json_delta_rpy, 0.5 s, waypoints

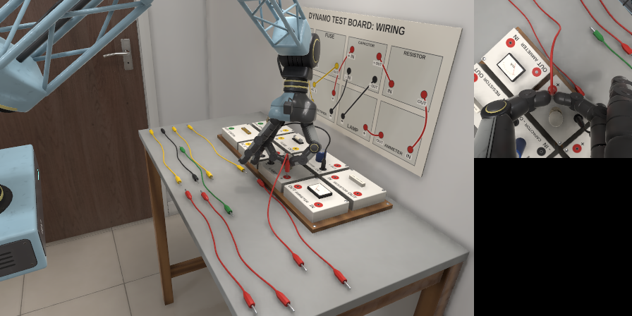R 727 -4 78, -23 -26 -94, -67 74 -4, 3, tips 0 -16 159, 30 108 170, 0 11 161, -30 95 177. Camera 241 -652 503, 42 79 -46, 89 -46 0

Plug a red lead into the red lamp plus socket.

{"arm": {"position": {"x": 0.8, "y": 0.6, "z": -7.1}, "rotation": {"roll": -0.1, "pitch": 0.1, "yaw": 0.0}, "grip": 0.00, "thumb": {"thumb_x": 0.0, "thumb_y": 11.0, "thumb_z": -7.0}, "index": {"index_x": 0.0, "index_y": 0.5, "index_z": -0.8}, "middle": {"middle_x": 0.0, "middle_y": -18.0, "middle_z": -11.0}, "ring": {"ring_x": 0.0, "ring_y": -0.1, "ring_z": 0.1}}}
